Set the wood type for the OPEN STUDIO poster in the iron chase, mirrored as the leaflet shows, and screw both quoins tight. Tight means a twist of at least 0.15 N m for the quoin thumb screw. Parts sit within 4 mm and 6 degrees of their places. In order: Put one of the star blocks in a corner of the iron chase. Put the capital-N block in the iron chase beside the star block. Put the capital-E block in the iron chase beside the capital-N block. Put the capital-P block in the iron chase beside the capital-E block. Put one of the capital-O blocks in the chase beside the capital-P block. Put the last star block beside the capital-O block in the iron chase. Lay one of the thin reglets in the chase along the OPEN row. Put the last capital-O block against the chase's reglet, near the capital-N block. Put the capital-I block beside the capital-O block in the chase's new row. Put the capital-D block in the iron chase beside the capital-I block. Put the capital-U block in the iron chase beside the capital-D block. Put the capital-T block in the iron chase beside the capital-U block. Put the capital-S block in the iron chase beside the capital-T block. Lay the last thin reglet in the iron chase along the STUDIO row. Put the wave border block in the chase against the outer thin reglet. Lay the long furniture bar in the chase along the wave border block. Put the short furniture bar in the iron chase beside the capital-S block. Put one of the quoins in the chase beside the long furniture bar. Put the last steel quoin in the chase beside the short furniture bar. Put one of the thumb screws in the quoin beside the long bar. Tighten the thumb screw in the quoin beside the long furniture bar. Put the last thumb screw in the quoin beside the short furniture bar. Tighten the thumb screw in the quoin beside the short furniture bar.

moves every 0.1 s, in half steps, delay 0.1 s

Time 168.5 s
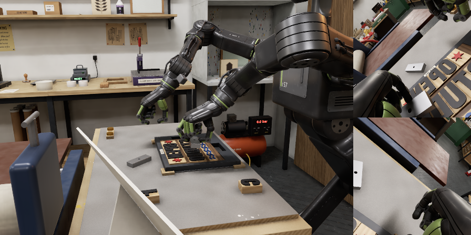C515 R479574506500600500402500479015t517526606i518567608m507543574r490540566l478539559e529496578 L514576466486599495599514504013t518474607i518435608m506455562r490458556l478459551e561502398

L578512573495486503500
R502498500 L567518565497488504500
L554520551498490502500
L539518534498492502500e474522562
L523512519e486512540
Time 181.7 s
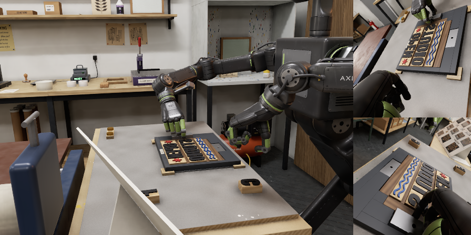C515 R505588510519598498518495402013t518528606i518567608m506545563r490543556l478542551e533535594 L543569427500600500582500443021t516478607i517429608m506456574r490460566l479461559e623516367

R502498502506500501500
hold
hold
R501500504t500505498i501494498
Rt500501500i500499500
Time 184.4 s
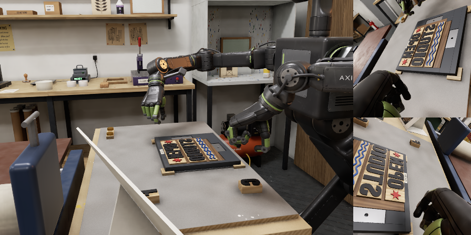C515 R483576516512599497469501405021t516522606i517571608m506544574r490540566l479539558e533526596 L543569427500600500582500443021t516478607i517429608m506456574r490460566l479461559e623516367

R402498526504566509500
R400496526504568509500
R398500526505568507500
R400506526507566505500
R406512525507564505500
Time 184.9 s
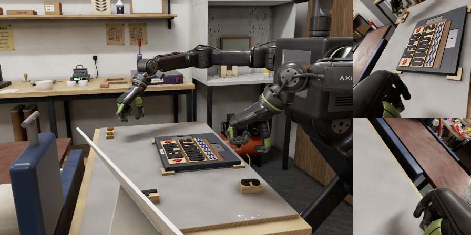C515 R455576523504600496420501441021t516522606i517571608m506544574r490540566l478539559e530522591 L543569427500600500582500443021t516478607i517429608m506456574r490460566l479461559e623517367

R417520521507556505500e474496434
R432526516507546505500e478502433
R451524511505534505500
R472520509504522503500
hold
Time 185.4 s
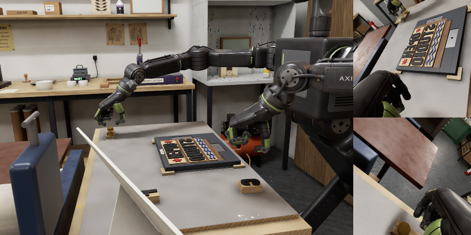C515 R436582528501600500402501480021t516522606i517571608m506544574r490540566l478539559e524522575 L543569427500600500582500443021t516478607i517429608m506456574r490460566l479461559e623517367

hold
R502498502
hold
hold
hold
R502510500
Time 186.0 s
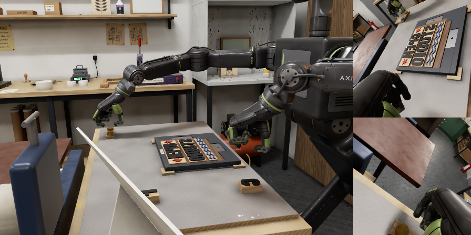C515 R435583528500600501402500482021t516522606i517571608m506544574r490540566l478539559e524522572 L543569427500600500582500443021t516478607i517429608m506456574r490460566l479461559e623517367

R502522500
R502530500
R502530500
R502524500
R504516501
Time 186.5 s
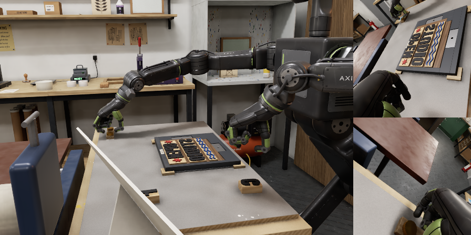C515 R435589528500600501402500482021t516522606i517571608m506544574r490540566l478539559e523526571 L543569427500600500582500443021t516478607i517429608m506456574r490460566l479461559e623517367

hold
R502500502
hold
R502498502
Rt501506500i501494500
Ri500498499
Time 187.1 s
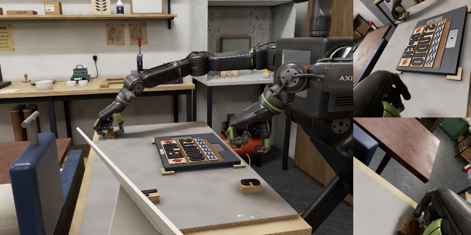C515 R435591528500600501402500482021t516522606i517571608m506544574r490540566l478539559e523527571 L543569427500600500582500443021t516478607i517429608m506456574r490460566l479461559e623517367

R502500502t500503499i500497498m500500499r500500499
Rt500507500i500495500m500500501r500501500
Ri500496501m500500501r500501500
Rt500498501i500499501r500500501
Rt500498499i500498499m500500499r500500499
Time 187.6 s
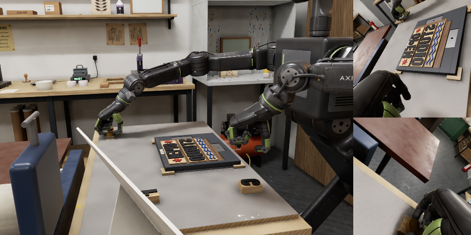C515 R435591528500600501402500482011t517530607i517566608m506543574r490541566l478539559e523527571 L543569427500600500582500443021t516478607i517429608m506456574r490460566l479461559e623517367

Rt501502498i501495497m500500497r500500497l501500498
Rt501506497i501493496
Ri501494497m500500497r500500497l501500497
Rt501507498i501493498m500500497r500500497
R504496501m500500497r500500497l500500498
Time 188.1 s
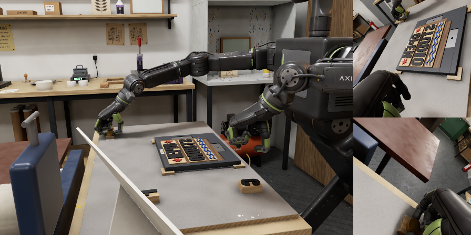C515 R435591528500600501402500482011t517529606i518565607m506544571r490540563l479539556e523527571 L543569427500600500582500443021t516478607i517429608m506456574r490460566l479461559e623517367

R504494501i501492498m500500497r500500497l500500498
R502492500m500500497r500500497l500501498
R502486500
R504474501m500500497r500501497l500501498
R504466503
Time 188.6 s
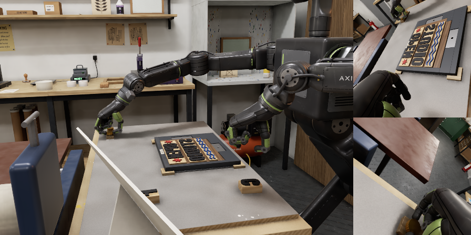C515 R435590528500600501402500482010t518529606i518564608m506544566r490540559l479540553e523527571 L543569427500600500582500443021t516478607i517429608m506456574r490460566l479461559e623517367

R502460502
R504454499500498500500t500507497m500501498r499501499l500501499e498474502
R520454491500488500500
R541462485498476500500
R564478475498462500500
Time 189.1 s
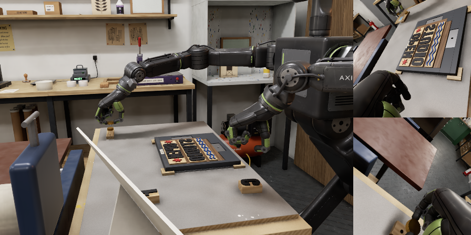C515 R438579526500600501403500476011t518529606i518564608m506545563r490542556l478542551e524521574 L543569427500600500582500443021t516478607i517429608m506456574r490460566l479461559e623516367

R583490467500452500500
R599498459500442498500e519498550 Le498498502
R608498453500434498500e522502547
R613498450500432500500i501492496r500501499e518506536
R613500450498432498500e511510527
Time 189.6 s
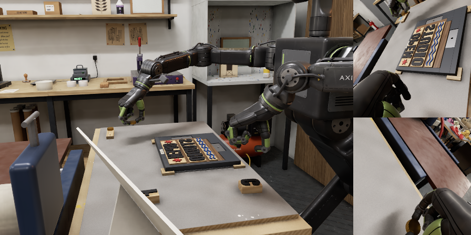C515 R462577516499600501427501432011t517529606i518564608m506545563r490542556l478542551e529519588 L543569427500600500582500443021t516478607i517429608m506456574r490460566l479461559e623516367

R613500452498430498500e507510516
R613500452500430498500
R613498452500432498500
R615500450498432498500
R615498450498430498500
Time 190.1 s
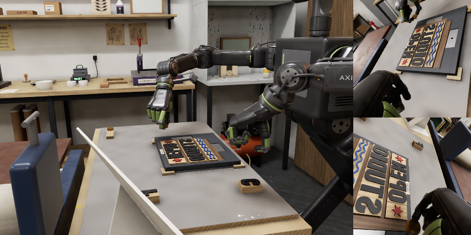C515 R492577503499600501481501402011t517529606i518564608m506545563r490543556l478542551e531522592 L543569427500600500582500443021t516478607i517429608m506456574r490460566l479461559e623516367

R615500450500430498500
R613504450500432498500e480510456
R611510449500432498500e479514449
R600516455500440498500e481516450
R586522463498450498500e484518452
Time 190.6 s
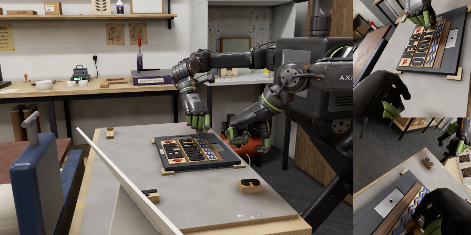C515 R522579489499600501543501410011t517529606i518564608m506545563r490543556l478542551e527526584 L543569427500600500582500443021t516478607i517429608m506456574r490460566l479461559e623516367

R566524476498462498500e489520459
R543518486500474500500
R521510494500486500500
hold
R502498500
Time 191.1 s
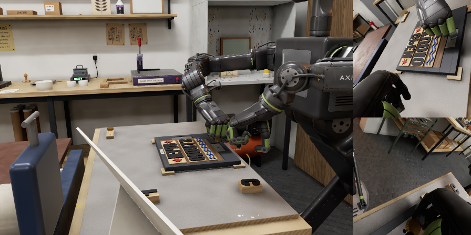C515 R534584484500600501565501424011t517529606i518564608m506545563r490543556l478542551e525530574 L543569427500600500582500443021t516478607i517429608m506456574r490460566l479461559e623516367

hold
R500498502
R500506502
R500514502498502500500
R500514502
R500510502
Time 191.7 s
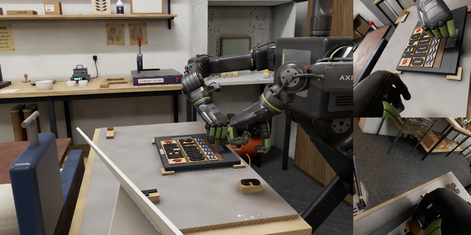C515 R534586484500600500565500424011t517529606i518564608m506545563r490543556l478542551e525531574 L543569427500600500582500443021t516478607i517429608m506456574r490460566l479461559e623516367

R502506502
R504504503
R502504502
R502504502
R502504502
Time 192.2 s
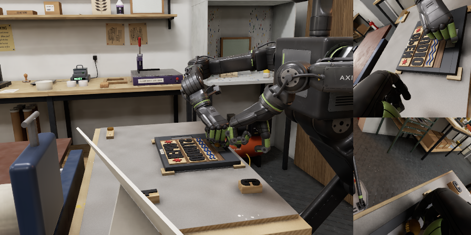C515 R534588484500600500564500424011t518529606i518564608m506545563r490543556l478542551e525532575 L543569427500600500582500443021t516478607i517429608m506456574r490460566l479461559e623516367

R502506502
hold
hold
R502498502500528500500t500508497i502491496
R500498502500558500500
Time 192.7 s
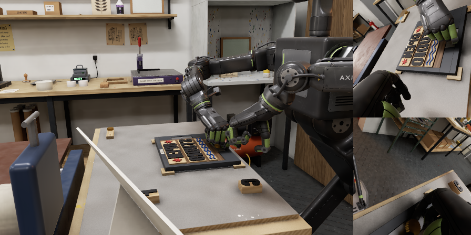C515 R534589484500600500563500422011t518529606i518564608m506545563r490543556l478542551e525533575 L543569427500600500582500443021t516478607i517429608m506456574r490460566l479461559e623516367

R500498502500572500500i502491495e508472536
R502498502500574500500
R502498502500576500500e508498522
R502500502500576500500
R502500502500576500500
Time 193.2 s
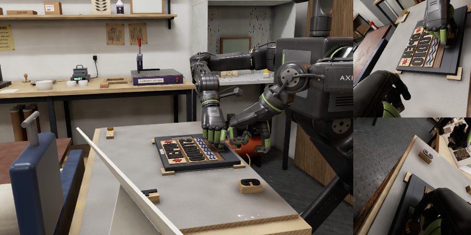C515 R534589484500600501501501400011t516529607i518564607m506545563r490543556l478542551e527529583 L543569427500600500582500443021t516478607i517429608m506456574r490460566l479461559e623516367

R502500502500576500500
R502500502500586500500
R502500502500600500500
R502500502500610500500
R502500502502614500500
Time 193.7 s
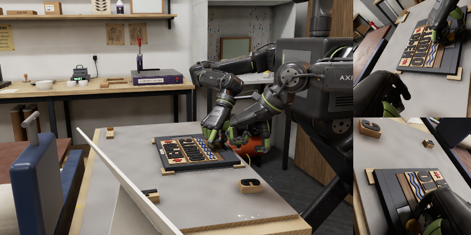C515 R534589484501600500428500431011t516529606i518564607m506545563r490543556l478542551e527538577 L543569427500600500582500443021t516478607i517429608m506456574r490460566l479461559e623516367

R504500503502614500500e492530380
R504500503502608500500e489488382
R502500502504604501500e485438385
R502498502504604501500e488408390
R502498502502602500500e497408408
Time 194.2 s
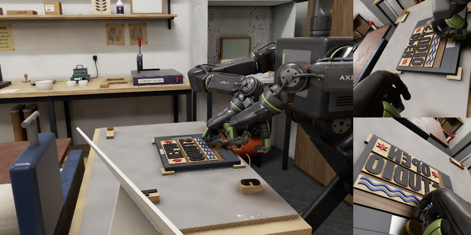C515 R534589484500600499403500523011t516529606i518564607m506545563r490543556l478542551e524540549 L543569427500600500582500443021t516478607i517429608m506456574r490460566l479461559e623516367

R502498502502590500500t503509496i501491496e505436432
R504496503502574498500e510468449
R504496503502544498500
hold
hold
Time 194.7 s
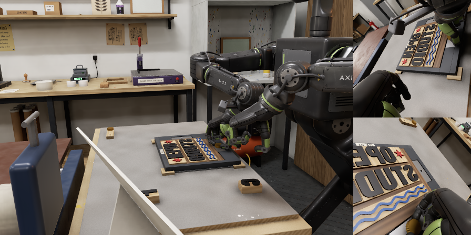C515 R534589484499600500435500576011t517529606i518564607m506545563r490543556l478542551e524526533 L543569427500600500582500443021t516478607i517429608m506456574r490460566l479461559e623516367

R502494502t501507497i501493497e501486494
R502492502500498500500t500502499i500498499e498474498
R502490502500494500500t500499500i500501500e501472496
R502492502500486500500t499497500i499503500e500474500
R500492502500466500500t499494501i499505499e499454504
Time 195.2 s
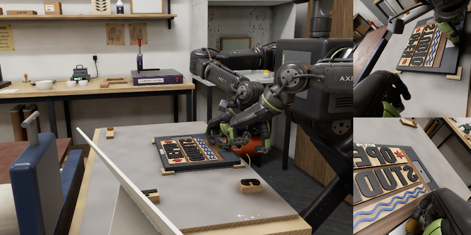C515 R534588484500600500433500574012t517528607i517566608m506545563r490543556l478542551e524522533 L543569427500600500582500443021t516478607i517429608m506456574r490460566l479461559e623517367

R501498504500440500500t499494501i499506500m500499505r500500503l501498502e500444512
R500496502500414500500t500496500m500498507r500499504l500499503
R500498502500396500500m500499507r500498507l501498506
R500498502500386500500m500500506r500499504l500499504
R500498502498386500500m500501504r500500503l500500503
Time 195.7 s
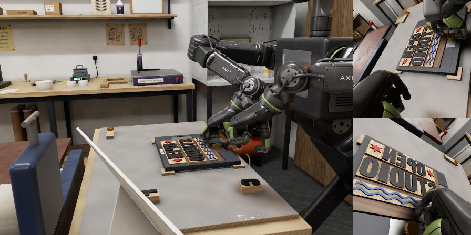C515 R534587484500600500401500511021t516522607i517572608m506543570r490541562l479540556e523510540 L543569427500600500582500443021t516478607i517429608m506456574r490460566l479461559e623516367

R500498502498386500500r500500502l500500502e501468604
R502498502500388500500m500500501r500500502
R502496502500396500500m500500501r500500502e515470586
R500498500498408500500l501500501e517464560
R498498500496414499500r500499501e522440524
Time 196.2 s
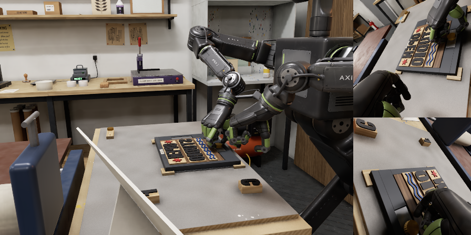C515 R534588484500600501439501421021t516522607i517572608m506543574r490541565l478539559e524502565 L543569427500600500582500443021t516478607i517429608m506456574r490460566l479461559e623516367

R500498500498416498500r500499501
R500496498498416500500
R498496498498434500500
R498494500498458500500
R500496502498474500500e509480471
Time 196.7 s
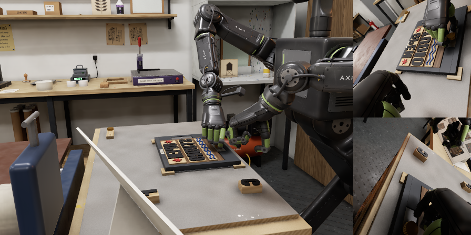C515 R534588484500600500504500400021t516522607i517572608m506544574r490540566l479539559e531483558 L543569427500600500582500443021t516478607i517429608m506456574r490460566l479461559e623516367

R499498504500480500500e500498490
R499500504500480500500
R502500502500478500500
R502498500500478500500e500502490
R502498500500480500500
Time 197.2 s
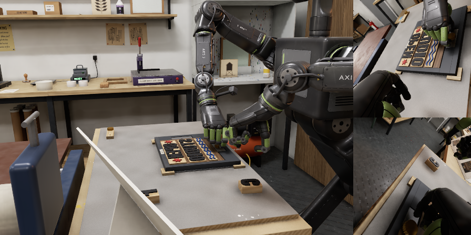C515 R534588484500600500525500403021t516522607i517572608m506544574r490540566l479539559e532480553 L543569427500600500582500443021t516478607i517429608m506456574r490460566l479461559e623516367

R502498502500480500500
R502498502500478500500e497506493
R502498502500476500500
R502498502500462500500e489520496
R502498500500446500500e482532499
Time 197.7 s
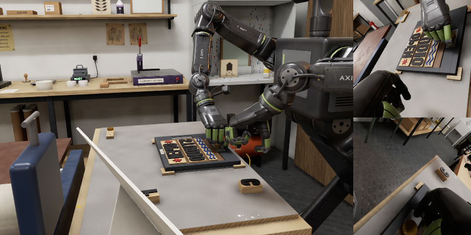C515 R534588484500600500545500411021t516522607i517572608m506544574r490540566l479539559e532482551 L543569427500600500582500443021t516478607i517429608m506456574r490460566l479461559e623516367

R500498502500460500500
R499500504500484500500
hold
R504498503
Rt501505500i501495500
